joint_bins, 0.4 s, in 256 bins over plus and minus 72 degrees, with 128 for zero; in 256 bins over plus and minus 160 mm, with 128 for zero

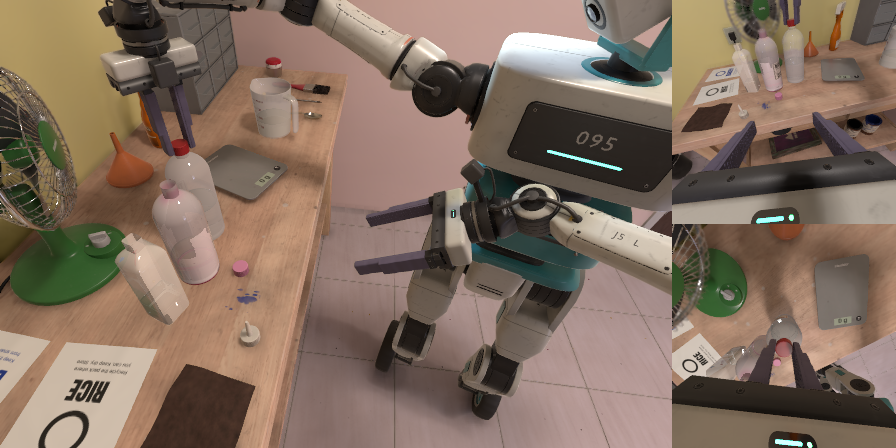R joints 16 111 -11 75 -72 100 -88, 314 -645 232, 0 0 -100, -94 35 0, 30. L joints 91 1 -102 117 30 -41 -110, 297 -264 141, 19 -84 -50, -98 -22 0, 105. Torso joints 383. Camera 708 -153 601, -65 -28 -71, -43 90 4

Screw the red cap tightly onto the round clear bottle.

127 128 129 127 128 129 128 47 106 130 143 128 134 116 101 209 129
